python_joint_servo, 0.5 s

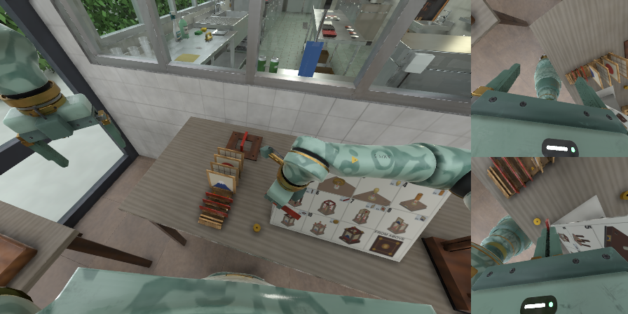R joints 79 37 -90 130 -143 100 6, 345 -86 980, 10 14 -99, 83 -55 1, 4. L joints 124 80 -105 124 -120 122 -143, 349 364 1136, 0 0 -100, 57 -82 0, 110. Torso joints 381. Base. Camera 128 7 1413, 64 5 -77, 8 -100 0
right.servo_j([1.383, 0.639, -1.564, 2.261, -2.489, 1.754, 0.097])
right.gripper.move(0.004)
left.servo_j([2.171, 1.396, -1.828, 2.169, -2.093, 2.137, -2.494])
left.gripper.move(0.110)
torso.move(0.381)
base.move(0.000, 0.000, 0.000)

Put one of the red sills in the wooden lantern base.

right.servo_j([1.445, 1.071, -1.455, 2.405, -2.329, 1.759, 0.002])
right.gripper.move(0.000)
left.servo_j([2.171, 1.396, -1.829, 2.170, -2.095, 2.138, -2.494])
